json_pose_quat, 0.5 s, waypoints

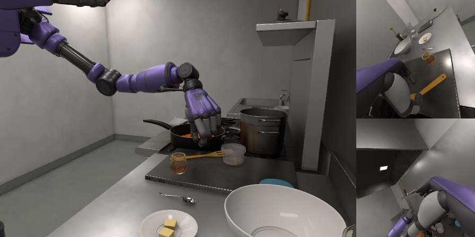R 683 -42 1520, -20 96 -21, 87 27 42, 168, tips 26 -19 216, 37 182 218, 7 183 219, -22 184 213, -49 181 180. L 934 397 1005, 8 6 -99, -58 82 0, 24, tips 28 -45 199, 29 -115 198, 11 -76 130, -17 -70 116, -37 -68 104. Camera 1209 -589 1348, -35 91 -22, 94 35 -1
{"right": {"position": [0.683, -0.042, 1.520], "rotation": [0.389, -0.348, -0.695, -0.495], "gripper": 0.168, "thumb": [0.026, -0.019, 0.216], "index": [0.037, 0.182, 0.218], "middle": [0.007, 0.183, 0.219], "ring": [-0.022, 0.184, 0.213], "little": [-0.049, 0.181, 0.180]}, "left": {"position": [0.934, 0.397, 1.005], "rotation": [0.048, -0.303, 0.951, 0.016], "gripper": 0.024, "thumb": [0.028, -0.045, 0.199], "index": [0.029, -0.115, 0.198], "middle": [0.011, -0.076, 0.130], "ring": [-0.017, -0.070, 0.116], "little": [-0.037, -0.068, 0.104]}}

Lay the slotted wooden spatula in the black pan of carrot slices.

{"right": {"position": [0.683, -0.041, 1.521], "thumb": [0.026, -0.018, 0.216]}, "left": {"position": [0.933, 0.397, 1.002], "rotation": [0.058, -0.305, 0.951, 0.019], "gripper": 0.020, "thumb": [0.030, -0.049, 0.196], "middle": [0.010, -0.076, 0.130], "ring": [-0.018, -0.070, 0.116], "little": [-0.036, -0.068, 0.104]}}
